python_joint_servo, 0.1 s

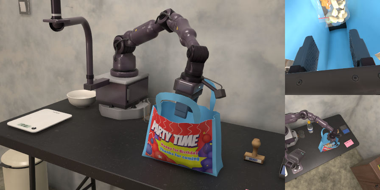R joints 16 63 -40 57 31 77 -49, 426 -310 178, -16 1 -99, -2 -100 0, 52. Camera 762 -1182 504, -47 83 -29, 87 50 2
arm.servo_j([0.283, 1.093, -0.706, 1.003, 0.534, 1.347, -0.847])
arm.gripper.move(0.052)

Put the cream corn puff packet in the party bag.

arm.servo_j([0.277, 1.022, -0.715, 0.973, 0.498, 1.437, -0.842])
arm.gripper.move(0.059)
